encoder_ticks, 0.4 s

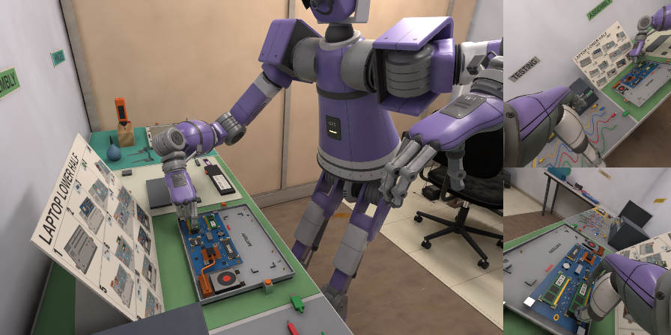R joints 47 29 -27 91 67 -80 -48, 466 -119 44, -6 2 -100, 27 96 0, 30, tips 15 15 125, 15 76 125, 7 44 63, -10 43 57. L joints 86 116 -58 127 113 -55 -14, 324 381 317, 0 0 -100, -90 44 0, 96, tips 15 12 123, 21 -106 124, 4 -106 125, -13 -107 122. Torso joints 476. Base. Camera 750 538 528, -54 -72 -43, -80 60 -1
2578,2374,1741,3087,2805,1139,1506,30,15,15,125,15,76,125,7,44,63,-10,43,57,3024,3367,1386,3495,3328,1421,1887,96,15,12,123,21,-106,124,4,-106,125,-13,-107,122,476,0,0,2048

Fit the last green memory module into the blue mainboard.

2581,2374,1739,3074,2811,1139,1487,15,16,27,123,16,65,123,7,44,63,-10,43,57,3024,3367,1385,3495,3328,1421,1887,96,15,12,123,21,-106,124,4,-106,125,-13,-107,122,476,0,0,2048
